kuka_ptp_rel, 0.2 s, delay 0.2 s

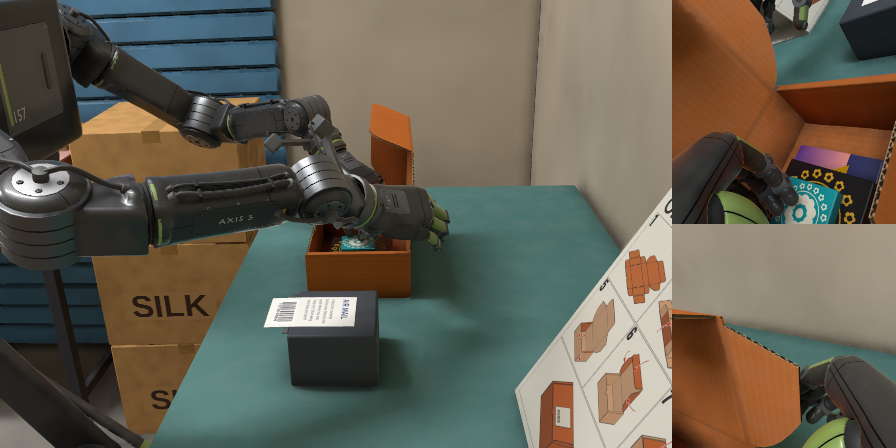R joints 66 31 -71 66 100 -32 15, 648 -66 916, -4 69 -72, 97 19 13, 63, tips 15 8 124, 21 85 126, 4 85 126, -12 86 122, -28 88 109. L joints 44 29 -45 88 50 -59 0, 570 106 838, 8 -7 -99, -78 62 -10, 15, tips 15 -32 124, 21 -62 125, 4 -62 126, -13 -63 122, -28 -65 109. Torso joints 411. Base. Camera 667 -978 1297, -11 92 -38, 99 10 -5

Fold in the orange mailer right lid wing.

R: PTP_REL {A1 1.31, A2 7.34, A3 -7.25, A4 13.84, A5 -11.65, A6 6.89, A7 18.81}
L: PTP_REL {A1 -0.12, A2 0.01, A3 -0.02, A4 0.03, A5 -0.09, A6 0.11, A7 0.01}
L: GRIP(16.1)
SET_torso({t1 1.1})
